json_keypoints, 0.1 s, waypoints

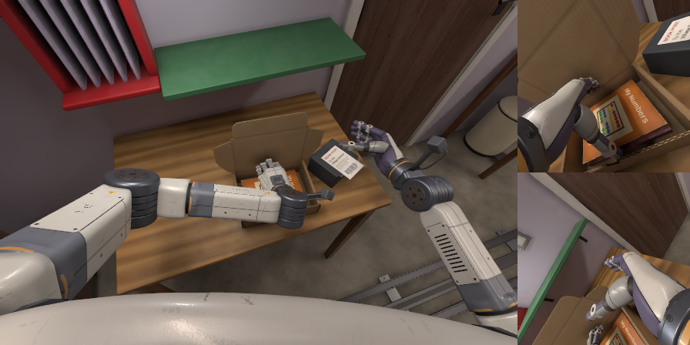R 568 -211 242, 48 87 -12, 84 -49 -24, 96, tips 15 -12 123, 21 106 124, 4 106 125, -13 107 122, -28 104 102. L 501 -29 64, 22 6 -97, -94 -26 -23, 96, tips 15 27 115, 21 -119 116, 4 -120 117, -12 -120 113, -28 -117 93. Base. Head 3 57. Camera 120 4 732, 55 3 -84, 6 -100 0
{"right": {"points": [511.1, -315.0, 256.8, 519.8, -182.0, 256.4, 616.8, -239.0, 228.3], "thumb": [14.9, -12.0, 123.1], "index": [21.1, 105.7, 124.2], "middle": [3.9, 106.3, 125.3], "ring": [-12.5, 106.7, 121.6], "little": [-28.1, 104.4, 102.2]}, "left": {"points": [475.1, -35.6, 180.9, 446.9, -44.0, 50.9, 555.7, -13.4, 77.2], "thumb": [15.0, 26.6, 114.8], "index": [21.3, -119.0, 116.0], "middle": [4.4, -120.0, 117.1], "ring": [-12.4, -120.5, 113.4], "little": [-28.3, -116.7, 92.6]}, "base": [0.0, 0.0, 0.000], "head": [0.055, 0.993]}

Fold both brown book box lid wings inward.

{"right": {"points": [511.2, -315.1, 256.1, 519.9, -182.1, 255.8, 616.9, -239.1, 227.6]}, "left": {"points": [475.4, -35.6, 202.6, 446.7, -43.8, 72.7, 555.6, -13.3, 98.5], "thumb": [14.5, 26.8, 114.9], "index": [21.5, -119.2, 115.3], "middle": [4.3, -120.1, 117.3], "ring": [-12.3, -120.3, 113.6], "little": [-28.2, -116.2, 93.0]}, "base": [0.1, 0.3, -0.001], "head": [0.051, 0.990]}
